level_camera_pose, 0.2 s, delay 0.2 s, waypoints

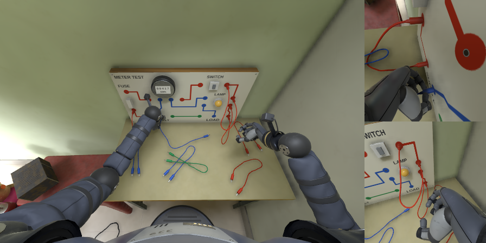R 242 502 324, -62 76 21, 50 17 85, 16, tips 17 25 106, 18 69 107, 7 44 74, -10 41 66, -21 39 59. L -125 639 520, 49 67 56, 79 -61 4, 1, tips 17 -35 106, 19 -56 108, 6 -45 63, -10 -43 56, -22 -42 51. Base. Head 0 52. Camera 694, 0 78 62, 100 0 0
R560625331438576521550517585016t500500500i500500500m500500500r500500500l500500500 L469660380549567556579439504001t500500500i500500500m500500500r500500500l500500500 B500500500 E500500

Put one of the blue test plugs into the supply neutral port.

Rt500499500l499500499 Lt501493497i501508496
